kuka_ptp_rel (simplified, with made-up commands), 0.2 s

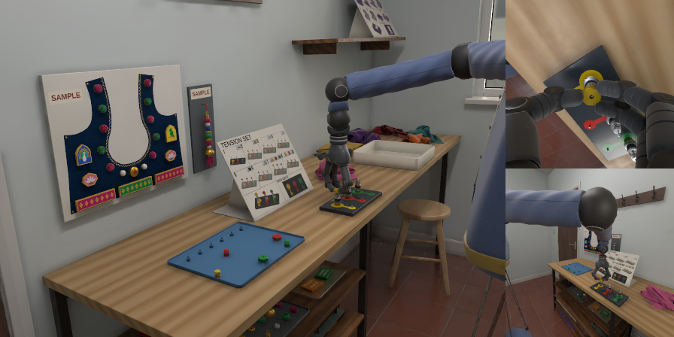R joints 88 60 -99 100 -79 -3 163, 724 -460 67, -1 0 -100, 84 -55 -1, 15, tips 0 -20 158, 15 18 160, -15 18 160. Torso joints 728. Camera 3 915 581, 61 -75 -26, -78 -62 -4

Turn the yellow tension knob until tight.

GRIP(17.9)
SET_thumb({thumb_x 0.0, thumb_y -5.5, thumb_z 1.5})
SET_index({index_x 0.0, index_y 6.7, index_z 2.0})
SET_middle({middle_x 0.0, middle_y 6.7, middle_z 2.0})
